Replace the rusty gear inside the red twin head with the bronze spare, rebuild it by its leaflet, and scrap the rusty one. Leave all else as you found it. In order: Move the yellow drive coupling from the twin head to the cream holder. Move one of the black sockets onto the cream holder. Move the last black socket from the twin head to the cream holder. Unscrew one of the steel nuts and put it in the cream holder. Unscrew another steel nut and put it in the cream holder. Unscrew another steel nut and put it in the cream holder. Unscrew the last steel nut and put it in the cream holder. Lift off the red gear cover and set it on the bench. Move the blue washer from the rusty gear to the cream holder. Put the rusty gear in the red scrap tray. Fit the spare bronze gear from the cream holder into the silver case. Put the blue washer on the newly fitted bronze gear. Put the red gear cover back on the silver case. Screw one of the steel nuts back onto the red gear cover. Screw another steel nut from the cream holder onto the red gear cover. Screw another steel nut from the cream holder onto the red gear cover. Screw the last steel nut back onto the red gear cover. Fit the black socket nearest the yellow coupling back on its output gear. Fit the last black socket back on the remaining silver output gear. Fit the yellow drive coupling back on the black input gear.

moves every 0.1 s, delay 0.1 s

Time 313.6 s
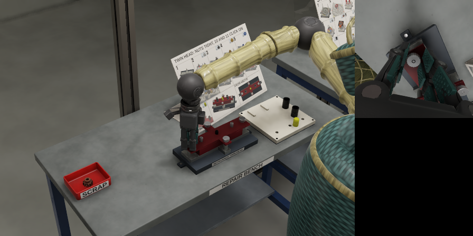C536 R506773589499600501519499598021e609701650

R500499500500504500500
R500499500500521500500e499497499
R500499500500540500500e500495499
R500499500500549500500
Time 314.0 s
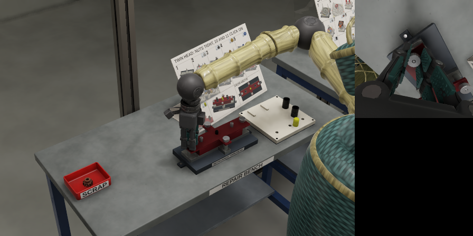C536 R506773589500600501532499595020e609700650

R500499500500550500500e500492498
R500499500501550500500
R500499500501550500500e499490497
R500499500501550501500
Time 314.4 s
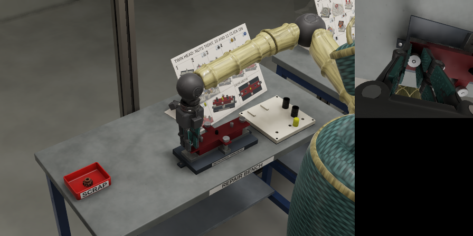C536 R506774589500600500588500547020e609696649

R500499500501550501500e498490496
R500499500501550500500
R500499500501550500500e498489496
R500499500501550500500
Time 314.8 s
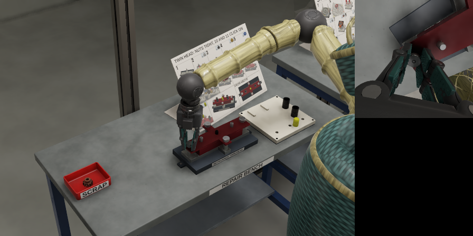C536 R506774589500600500596500473020e609692648

R500499500501551500500e499488496
R500499500501552500500
R500499500501552500500e499486495
R500499500501552500500e499487495
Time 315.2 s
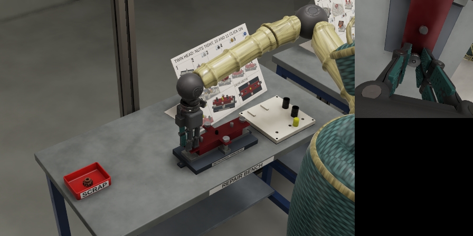C536 R506774589500600500550500413020e608687646

R500499499501552500500e498485494
R500498499501553500500e498484493
R500498499501553500500e498483492
R500498499501552500500e498483492
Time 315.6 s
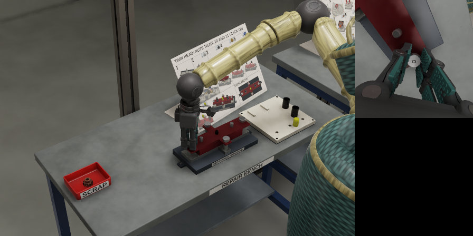C536 R506774589500600500473500404020e608681644

R500498499501552500500e497482491
R500498499501552500500e496481490
R500498499501553500500e496480489
R500498499501553500500e496480488
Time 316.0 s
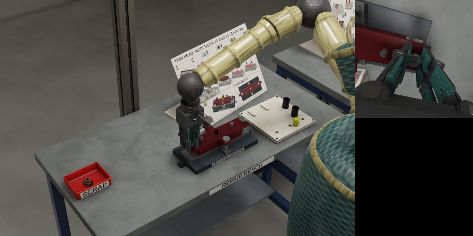C536 R506774589499600500412500452020e607674641

R500498499501552500500e495480487
R499498498501552500500e495479486
R499498498500544500500
R499498498500524500500
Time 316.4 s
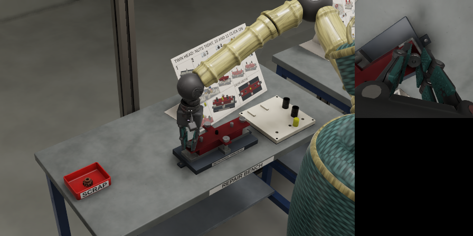C536 R506774589499600501404499529020e606666636

hold
hold
R499498499500499500511
hold
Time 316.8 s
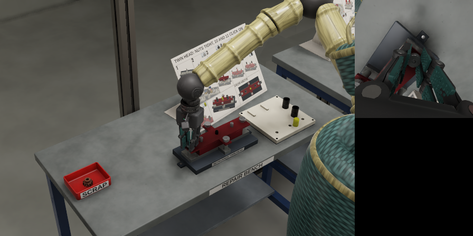C536 R506774589500600501413499549020e605663633

hold
hold
R501500500500499500500
R501500500500482500500e503509507
